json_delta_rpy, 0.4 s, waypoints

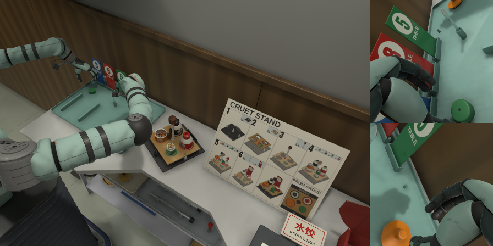R 614 -107 899, -1 -1 -100, 87 50 -1, 36, tips 13 15 104, 17 64 105, 3 63 105. L 603 216 883, -1 -1 -100, -58 82 0, 55, tips 13 -6 105, 18 -73 105, 3 -73 105. Base. Camera -26 -790 1765, 56 38 -74, 57 -82 0

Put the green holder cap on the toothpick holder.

{"right": {"position": {"x": 2.7, "y": -0.7, "z": -50.0}, "rotation": {"roll": 0.5, "pitch": -0.3, "yaw": -0.6}, "thumb": {"thumb_x": 0.1, "thumb_y": -0.2, "thumb_z": 0.0}}, "left": {"position": {"x": 1.2, "y": -2.9, "z": -50.1}, "rotation": {"roll": 0.4, "pitch": -0.7, "yaw": -0.8}, "thumb": {"thumb_x": 0.1, "thumb_y": 0.2, "thumb_z": 0.0}, "index": {"index_x": 0.0, "index_y": -0.2, "index_z": 0.0}, "middle": {"middle_x": 0.0, "middle_y": -0.2, "middle_z": 0.0}}, "base": {"forward": 0.0, "left": -0.1, "turn_left": 0.0}}
